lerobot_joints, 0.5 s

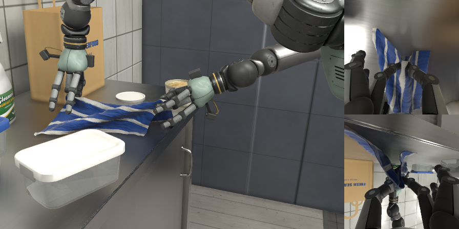R joints 72 -15 -102 88 -8 -34 -13, 365 447 84, 26 88 -39, -96 24 -11, 0, tips 0 -14 145, 23 78 145, 0 3 146, -23 76 146. L joints 120 19 121 78 48 34 -44, 472 670 81, 2 7 -100, 87 -48 -2, 0, tips 0 15 145, 23 -83 143, 0 -2 147, -23 -83 143. Torso joints 735. Camera -586 735 423, 89 -30 -35, -31 -95 3
{"right_j1.pos": 72.0, "right_j2.pos": -15.0, "right_j3.pos": -102.0, "right_j4.pos": 88.3, "right_j5.pos": -8.2, "right_j6.pos": -34.0, "right_j7.pos": -12.9, "right_grip.pos": 0, "right_thumb_x.pos": 0.0, "right_thumb_y.pos": -13.9, "right_thumb_z.pos": 145.3, "right_index_x.pos": 23.0, "right_index_y.pos": 78.1, "right_index_z.pos": 144.7, "right_middle_x.pos": 0.0, "right_middle_y.pos": 2.7, "right_middle_z.pos": 146.4, "right_ring_x.pos": -23.0, "right_ring_y.pos": 75.6, "right_ring_z.pos": 146.1, "left_j1.pos": 120.4, "left_j2.pos": 19.5, "left_j3.pos": 120.8, "left_j4.pos": 78.5, "left_j5.pos": 48.3, "left_j6.pos": 33.8, "left_j7.pos": -43.9, "left_grip.pos": 0, "left_thumb_x.pos": 0.0, "left_thumb_y.pos": 14.7, "left_thumb_z.pos": 145.1, "left_index_x.pos": 23.0, "left_index_y.pos": -83.2, "left_index_z.pos": 142.9, "left_middle_x.pos": 0.0, "left_middle_y.pos": -2.1, "left_middle_z.pos": 146.8, "left_ring_x.pos": -23.0, "left_ring_y.pos": -83.2, "left_ring_z.pos": 142.9, "t1.pos": 734.8}

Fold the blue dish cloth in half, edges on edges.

{"right_j1.pos": 81.0, "right_j2.pos": -6.7, "right_j3.pos": -95.8, "right_j4.pos": 101.0, "right_j5.pos": -30.6, "right_j6.pos": -37.0, "right_j7.pos": -7.2, "right_grip.pos": 0, "right_thumb_x.pos": 0.0, "right_thumb_y.pos": 15.1, "right_thumb_z.pos": 129.3, "right_index_x.pos": 23.0, "right_index_y.pos": 77.2, "right_index_z.pos": 145.5, "right_middle_x.pos": 0.0, "right_middle_y.pos": -35.3, "right_middle_z.pos": 117.6, "right_ring_x.pos": -23.0, "right_ring_y.pos": 77.2, "right_ring_z.pos": 145.0, "left_j1.pos": 126.9, "left_j2.pos": 11.0, "left_j3.pos": 120.4, "left_j4.pos": 93.6, "left_j5.pos": 46.8, "left_j6.pos": 33.6, "left_j7.pos": -32.4, "left_grip.pos": 0, "left_thumb_x.pos": 0.0, "left_thumb_y.pos": -16.5, "left_thumb_z.pos": 127.4, "left_index_x.pos": 23.0, "left_index_y.pos": -80.3, "left_index_z.pos": 143.6, "left_middle_x.pos": 0.0, "left_middle_y.pos": 40.3, "left_middle_z.pos": 111.9, "left_ring_x.pos": -23.0, "left_ring_y.pos": -80.3, "left_ring_z.pos": 143.6, "t1.pos": 736.2}
